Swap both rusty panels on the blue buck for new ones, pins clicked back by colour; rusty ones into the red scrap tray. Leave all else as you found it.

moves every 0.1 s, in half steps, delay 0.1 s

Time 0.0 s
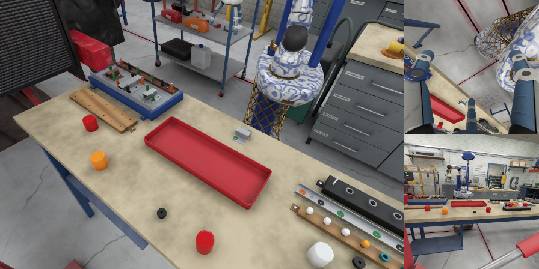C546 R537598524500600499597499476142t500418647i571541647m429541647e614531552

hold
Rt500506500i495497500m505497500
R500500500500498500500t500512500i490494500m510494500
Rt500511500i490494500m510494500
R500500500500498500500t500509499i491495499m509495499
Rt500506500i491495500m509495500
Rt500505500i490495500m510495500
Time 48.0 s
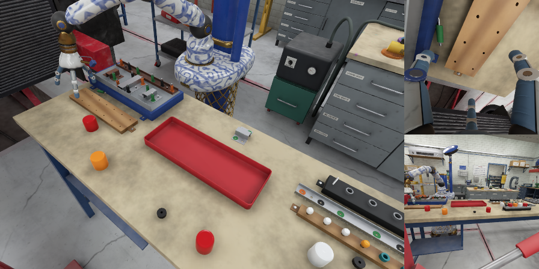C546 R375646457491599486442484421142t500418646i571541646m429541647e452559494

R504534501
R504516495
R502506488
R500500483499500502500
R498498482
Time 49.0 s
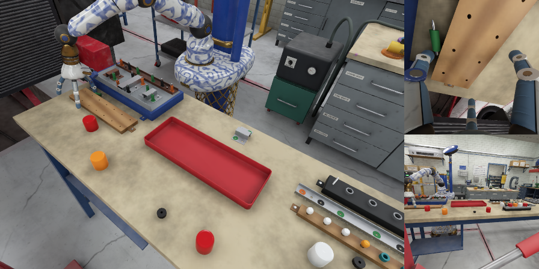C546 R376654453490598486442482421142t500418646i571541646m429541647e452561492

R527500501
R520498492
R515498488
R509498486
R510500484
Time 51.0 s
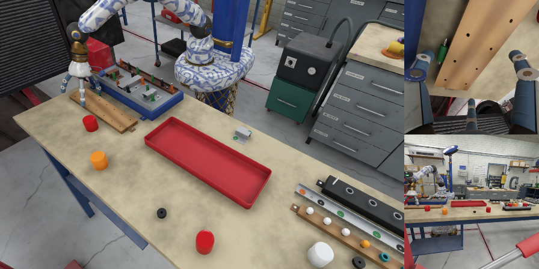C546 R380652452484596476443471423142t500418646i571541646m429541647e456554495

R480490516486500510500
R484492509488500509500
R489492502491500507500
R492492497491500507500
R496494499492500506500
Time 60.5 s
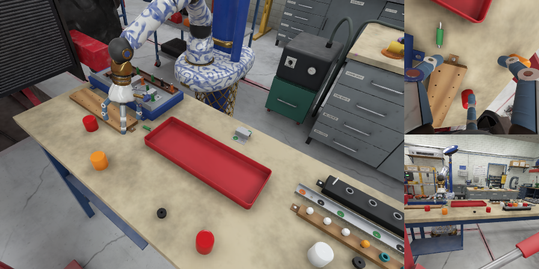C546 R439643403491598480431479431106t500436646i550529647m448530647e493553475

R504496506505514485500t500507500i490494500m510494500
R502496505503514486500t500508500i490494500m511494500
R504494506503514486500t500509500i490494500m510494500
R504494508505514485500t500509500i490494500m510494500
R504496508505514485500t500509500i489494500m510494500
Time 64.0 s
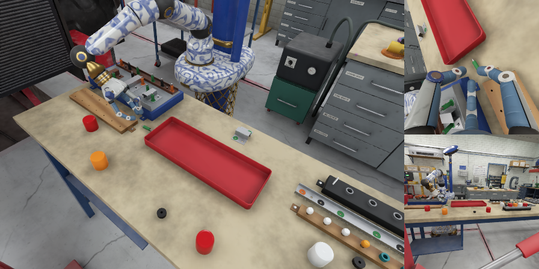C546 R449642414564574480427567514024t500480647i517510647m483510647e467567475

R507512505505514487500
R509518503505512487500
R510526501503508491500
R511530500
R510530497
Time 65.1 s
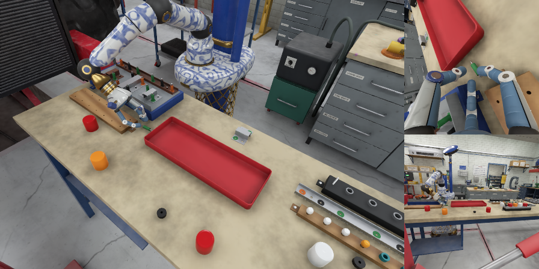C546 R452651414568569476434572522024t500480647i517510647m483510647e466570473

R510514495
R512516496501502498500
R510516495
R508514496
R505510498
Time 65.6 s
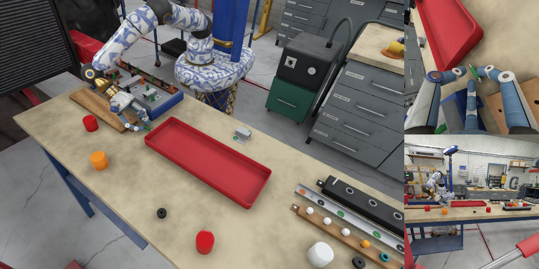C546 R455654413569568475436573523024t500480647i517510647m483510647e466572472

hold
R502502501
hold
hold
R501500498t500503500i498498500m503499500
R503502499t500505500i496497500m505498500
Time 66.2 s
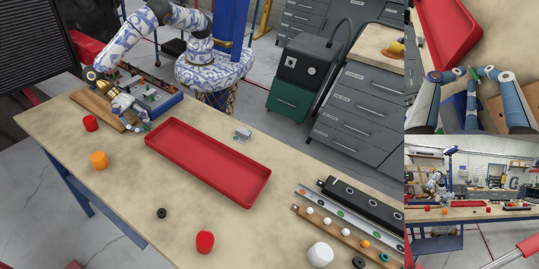C546 R455655413569568475436573522024t500480647i517510647m483510647e466572472

Rt500505500i496497500m505497500
Rt500505500i495498500m505497500
Rt500505500i495498500m505497500
Rt500505500i499500500m501499500
Rt500505500
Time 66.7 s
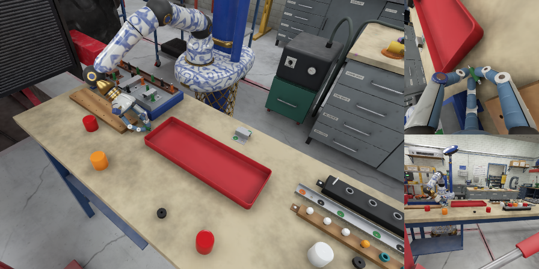C546 R455656413569568475436573523011t500488647i513507648m488506648e467572472

Rt500505500
Rt500505500m501500499
Rt500502499i495497498m506497498
Rt500503497i490495495m510495495
Rt500504497i490495495m510495495
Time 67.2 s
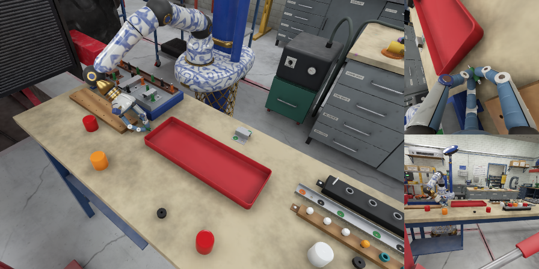C546 R455656413569568475436573522007t500494647i513507647m488506647e467572472

hold
R500496500
R500490500
R500486500t500502498
R500482500
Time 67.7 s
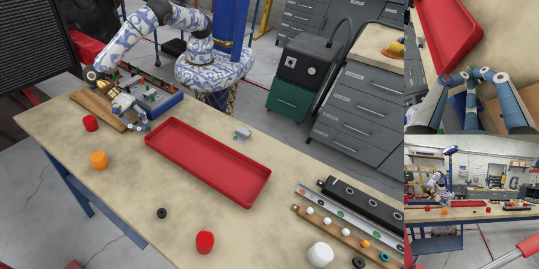C546 R455654413569568475436573523002t500496645i511505646m490504646e467571472

R500482500
R500480500e509492499
R499480502
R500482500
R500490500
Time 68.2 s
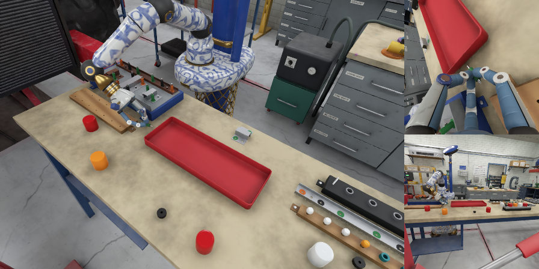C546 R455650413569568475436573522002t500495644i511504646m490504646e468569473

R500496500
hold
Rt500500501i496499498m505499498
Rt500499501i496500499m504499499
R498498499502500505500m504499498
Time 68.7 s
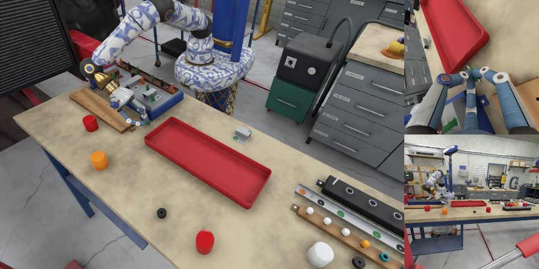C546 R455649413569568475436573522001t500494645i510504645m491504646e468568473

R497494501505500510500t500501499m504499498
R496490501507502515500
R496488501511502523500t500502501i497499501m503499501
R494486500514502526500
R494486500515502529500i496498500m504498500
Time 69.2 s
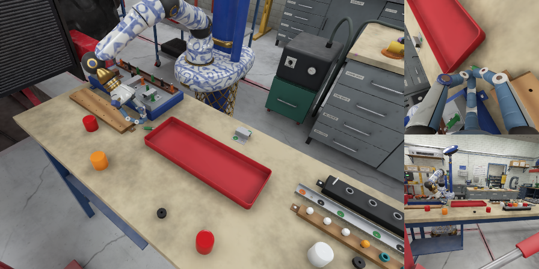C546 R454647413557580480425560529001t500495647i509505647m491505648e475564473

R494486500515502529500t500501500i498499499m503498499
R496486501513502528500t500504498i494497497m507496496
R497490501509502518500t500505498
Ri494497497
R498500499
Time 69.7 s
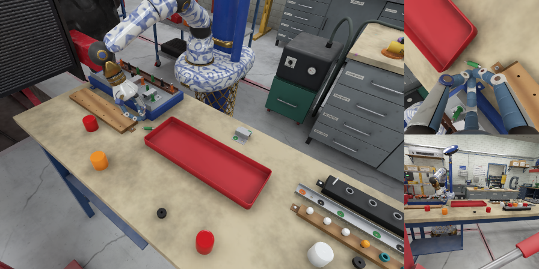C546 R453645413540591487416542535000t500495647i508505647m493505647e483560472

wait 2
Rt500498500i502501500m498501500
hold
Rt500498500i502501500m498501500
Rt500498500i502501500m498501500
Rt500498500i502501500m498501500
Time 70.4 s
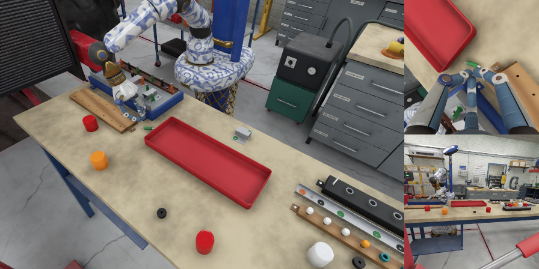C546 R452645413541591488416542535005t500493647i510506647m490506648e483560472

Rt500498500i502501500m498501500
Rt500498500i502501500m498501500
Rt500498500i502501500m498501500
Rt500498500i502501500m498501500
Rt500498500i502501500m498501500
Rt500498500i502501500m498501500
Rt500498500i502501500m498501500
Rt500498500i502501500m498501500
R500500500499496497500t500498500i502501500m498501500
R502502501496492492500t500498500m498501500
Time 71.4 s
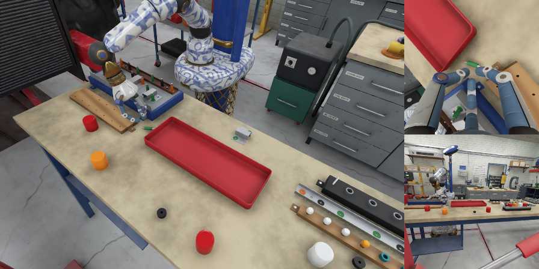C546 R452645413541591488416542535016t500487647i515509647m485509647e483560472

R503506499495488485500
R505510498494484481500
R503510497493480478500i500500499m500500499
R503510497493480478500
R503510497493480478500
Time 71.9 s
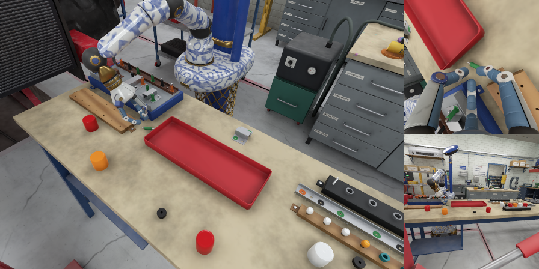C546 R454646413555583490420556521019t500485647i516509647m484509647e473568471

R505510498493480478500
R505510498492482480500
R503512497493486483500
R503516499496492488500
R502522501498496495500
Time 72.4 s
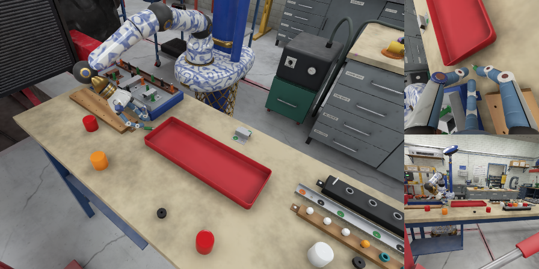C546 R455648412569573495428569505019t500485647i516509646m484509647e466577470

R502516501
hold
hold
hold
R506510500
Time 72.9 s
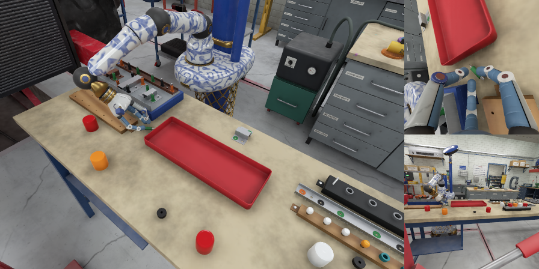C546 R455652412570571495429570503019t500485647i516509646m484509647e465580469

R511520500
R509522499501502498500
R504518501
R499512502500500500500
hold
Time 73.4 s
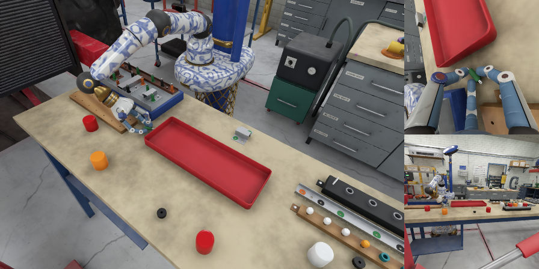C546 R457656412571570495430571504018t500485647i516508646m484509646e465581469

Ri501502501m499502501
Ri500504501m499504501
Ri496502500m504502500
hold
Ri496502500m504502500
Ri496501500m504501500
hold
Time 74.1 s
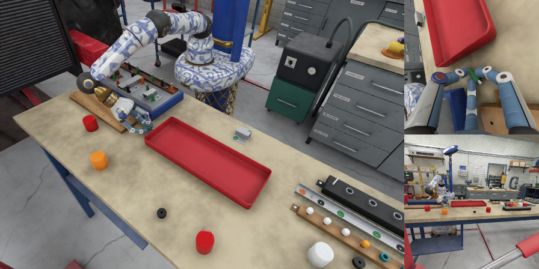C546 R457656412571571495430571504014t500485647i513508646m487507646e465581469

hold
Ri497501500m503501500
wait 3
R502498501
R502494501
R500488500
R500484500
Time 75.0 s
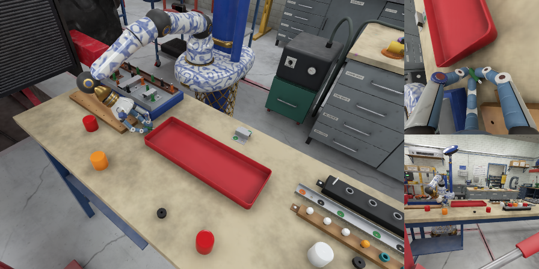C546 R457655412571571495429571504014t500485647i512509647m488508647e465581469

R500480500
R500480500
R500480500
R500482500
R500488500
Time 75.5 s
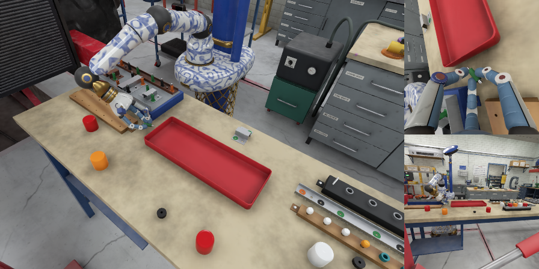C546 R457650412571571495429571504014t500485647i512509647m488508647e465578470

hold
hold
hold
R499498502501502504500
R497496501501502509500
R496492501503502516500
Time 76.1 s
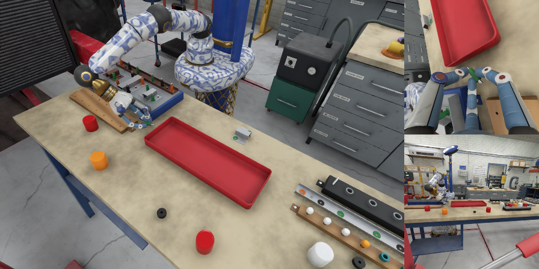C546 R456649412570571495429570504014t500485647i512509647m488508647e466577470

R496492501507504524500
R496490501507506528500
R496488501508506530500e553464495
R494486500508506532500
R494486498508504532500
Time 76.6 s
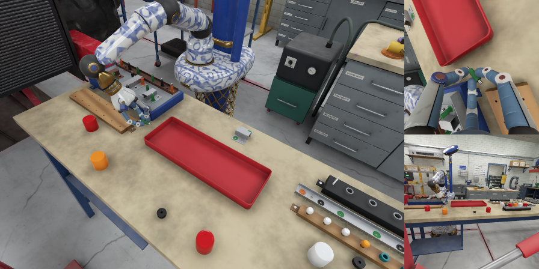C546 R455648412551586497415551512014t500485647i512509647m488508647e478567469

R494488500508504530500
R496490501508506530500
R496488501508506530500
R496488501508506530500
R494488500508504532500
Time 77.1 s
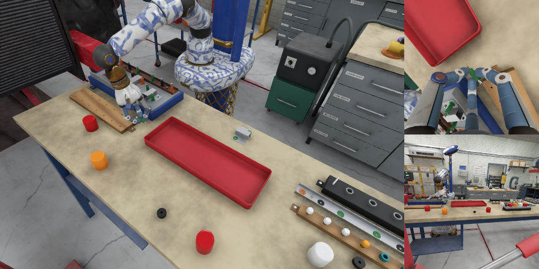C546 R453645412525597501405524519014t500485647i512509647m488508647e490561469

R496490501508504532500
R495492502506506532500
R492496504508506530500
R492498506508506530500
R491500507508506532500
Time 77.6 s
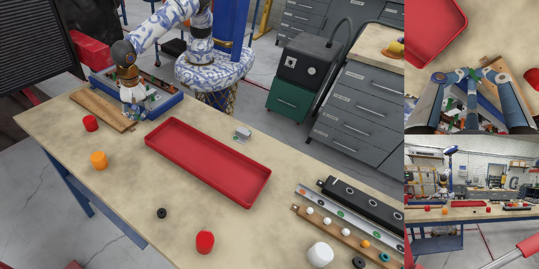C546 R450644413500600506403498525014t500485647i512509647m488508647e500559469

R490500509508504532500
R490502509508504530500
R488502509508506530500
R488502509508506532500
R490502509508506532500
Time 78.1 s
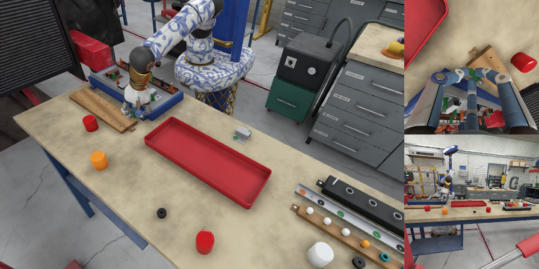C546 R446644416470594515410467529014t500485647i512509647m488508647e515563467

R491502507506506530500
R491504507506506530500
R488504509508504530500
R491502507507504528500
R492502506507504524500
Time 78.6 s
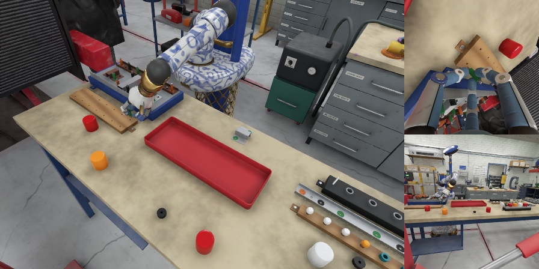C546 R443645418448583522423444530014t500485647i512509647m488508647e524570465

R494502504505504517500
R497500503502502511500
hold
R499500502
hold
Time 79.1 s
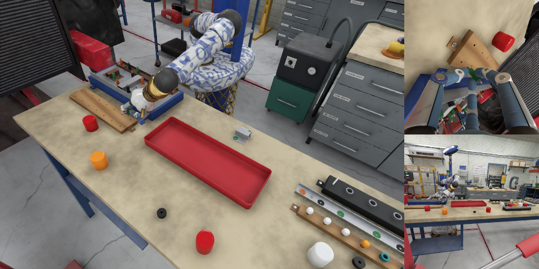C546 R442645419438574526433433530014t500485647i512509647m488508647e529576463

hold
R500508500502502501500
R502516501504502501500
R504520501504502501500
R504518501504502501500
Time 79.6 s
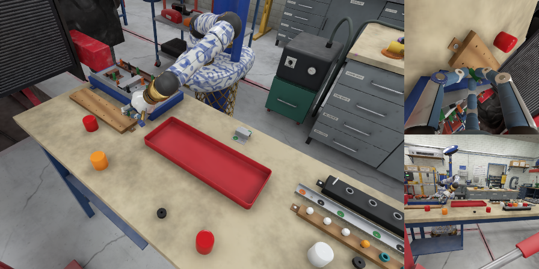C546 R442648419438573528433432530014t500485647i512509647m488508647e529579462

R502512501
hold
hold
hold
R500506500
R500510500
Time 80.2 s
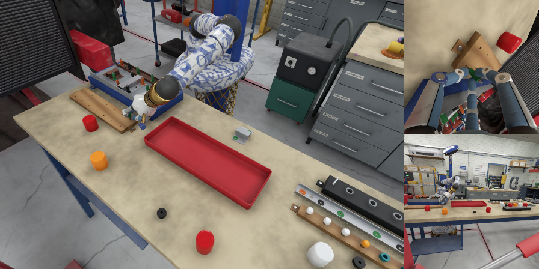C546 R442650419438572530434431529014t500485647i512509647m488508647e529581462

R499512502
R499512502e505514498
R502508501e505512498
hold
hold
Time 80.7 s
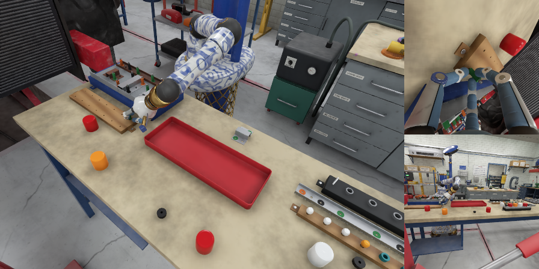C546 R442653419438572530434431529014t500485647i512509647m488508647e530583461

hold
R498500499
R498502499
R499502502
hold
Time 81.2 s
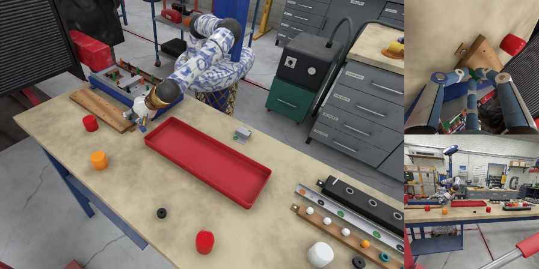C546 R442653419438572530434431529014t500486647i512509647m488508647e530583461

Rt500498499
R500500500
Rt500497500i502501500m498501500
hold
Rt500498502i502501500m498501500
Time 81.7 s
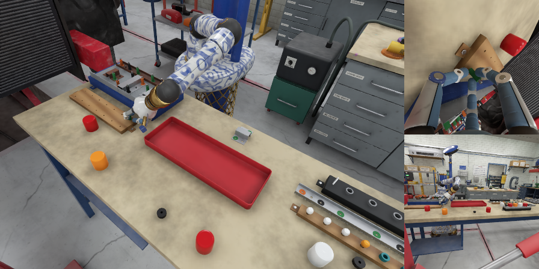C546 R442653420438572530434431529016t500484646i514509647m486509647e530583461

Rt500499502i502501500m498501500
Rt500501501
Rt500500501
hold
Rt500498501
Rt500497500
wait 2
Rt500497500
hold
R500498500t500496501i500499500m499499500
R503486499
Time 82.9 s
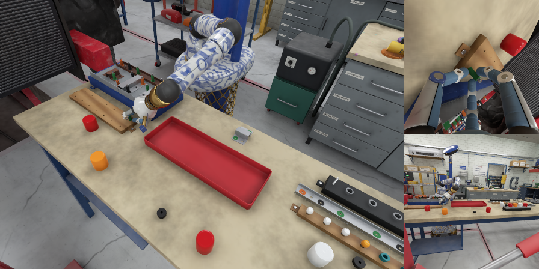C546 R442653420438572530434431529019t500484646i516510647m485510647e530583461

R505470498t500496501
R504454499501494498500t500499500
R502446501504486495500
R497438503506478489500t500501500
R491438507509470486500
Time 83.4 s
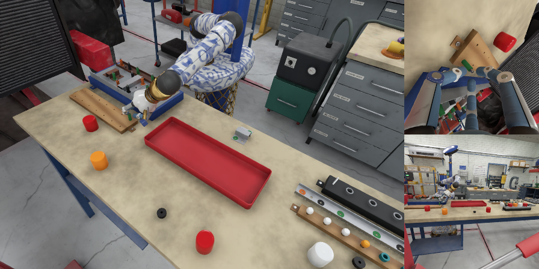C546 R443644419438573527431432525022t500481647i516510647m484509647e530577464

R486444514509466486500
R485454520507466486500
R480468533507468486500
R474482544509468486500
R473494552509466486500
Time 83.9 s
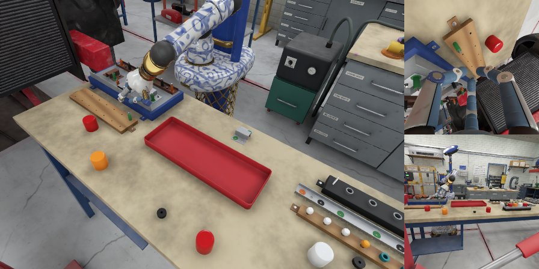C546 R439631425442580513419442495021t500481647i516510647m484509647e526555476

R473498554510466484500
R471498553510468484500
R471498553508468484500
R473500554507468486500
R470498555507466486500
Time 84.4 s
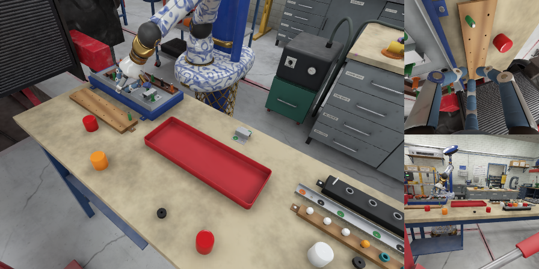C546 R431630438451587502418455466021t500481647i516510647m484509647e514540488

R471498553510466484500
R471500553510468484500
R471500553507468486500
R470498555508466484500
R470498555510466484500
